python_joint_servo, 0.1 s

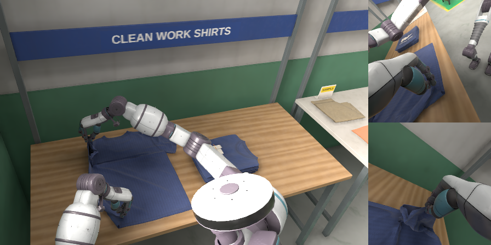R joints 110 37 -48 70 78 -65 -16, 996 -228 171, 19 14 -97, 76 60 23, 0, tips 20 47 153, 29 62 155, 6 62 153. L joints 101 30 -55 108 100 -93 -44, 613 -12 86, 3 4 -100, 48 88 5, 0, tips 17 -61 148, 35 -55 151, 2 -65 156. Torso joints 282. Base. Camera 49 607 1262, 34 -70 -62, -87 -49 8
right.servo_j([1.912, 0.639, -0.844, 1.218, 1.355, -1.129, -0.276])
right.gripper.move(0.000)
right.move_thumb(0.020, 0.047, 0.153)
right.move_index(0.029, 0.062, 0.155)
right.move_middle(0.006, 0.062, 0.153)
left.servo_j([1.764, 0.524, -0.956, 1.884, 1.747, -1.622, -0.775])
left.gripper.move(0.000)
left.move_thumb(0.017, -0.061, 0.148)
left.move_index(0.035, -0.055, 0.151)
left.move_middle(0.002, -0.065, 0.156)
torso.move(0.282)
base.move(0.000, 0.000, 0.000)

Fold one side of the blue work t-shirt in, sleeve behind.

right.servo_j([1.888, 0.695, -0.824, 1.273, 1.386, -1.114, -0.280])
right.move_thumb(0.026, 0.079, 0.140)
right.move_index(0.029, 0.041, 0.145)
right.move_middle(0.007, 0.054, 0.149)
left.servo_j([1.774, 0.520, -0.960, 1.883, 1.752, -1.638, -0.781])
left.move_thumb(0.019, -0.073, 0.143)
left.move_index(0.032, -0.052, 0.150)
left.move_middle(0.002, -0.057, 0.152)
